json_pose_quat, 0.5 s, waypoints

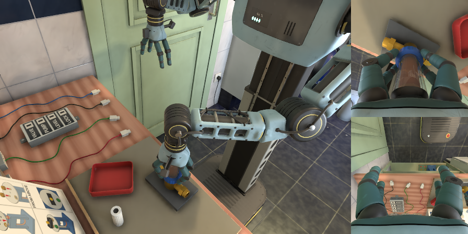R 252 -367 235, 0 0 -100, 0 100 0, 112, tips 19 -66 131, 19 66 131, -19 66 131, -19 -66 131. L 480 20 85, 0 0 -100, 49 -87 0, 40, tips 19 28 131, 19 -28 131, -19 -28 131, -19 28 131. Base. Camera 763 298 688, -51 -52 -68, -75 66 7
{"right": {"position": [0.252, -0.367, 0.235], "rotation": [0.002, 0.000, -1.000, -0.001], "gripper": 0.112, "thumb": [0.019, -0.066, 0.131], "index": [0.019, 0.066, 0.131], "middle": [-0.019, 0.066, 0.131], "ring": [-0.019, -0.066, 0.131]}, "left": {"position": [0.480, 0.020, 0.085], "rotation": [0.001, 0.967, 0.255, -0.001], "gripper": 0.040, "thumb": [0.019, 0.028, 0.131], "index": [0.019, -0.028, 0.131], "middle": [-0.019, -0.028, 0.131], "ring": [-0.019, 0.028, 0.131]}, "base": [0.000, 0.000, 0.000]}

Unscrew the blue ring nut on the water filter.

{"left": {"rotation": [0.001, 0.972, 0.236, -0.003], "gripper": 0.049, "thumb": [0.018, 0.033, 0.131], "index": [0.019, -0.033, 0.131], "middle": [-0.019, -0.034, 0.131], "ring": [-0.019, 0.033, 0.131]}}
